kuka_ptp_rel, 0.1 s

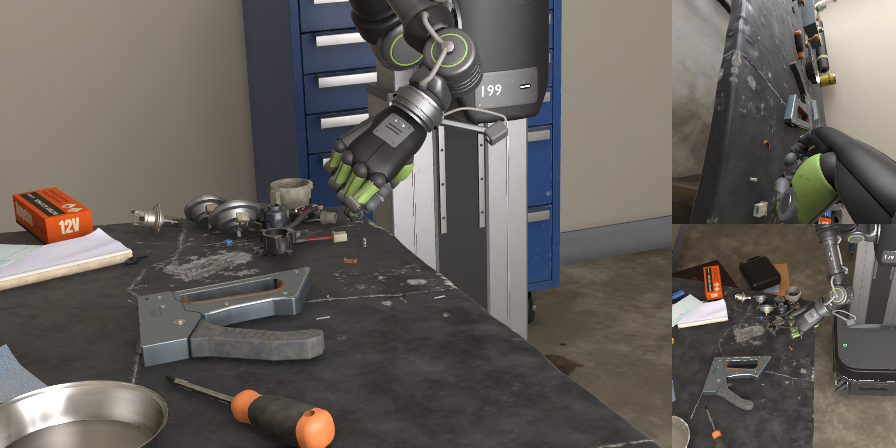R joints 156 30 3 112 -89 -70 83, 438 -354 45, -37 -34 -87, 66 -75 1, 10, tips 18 32 98, 21 68 98, 6 50 70, -12 46 63, -26 44 58. Torso joints 574. Camera 1653 -757 429, -91 28 -30, 31 95 -5

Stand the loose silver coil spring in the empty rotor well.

PTP_REL {A1 3.23, A2 2.26, A3 -2.18, A4 2.10, A5 -1.93, A6 2.25, A7 2.01}
GRIP(10.3)
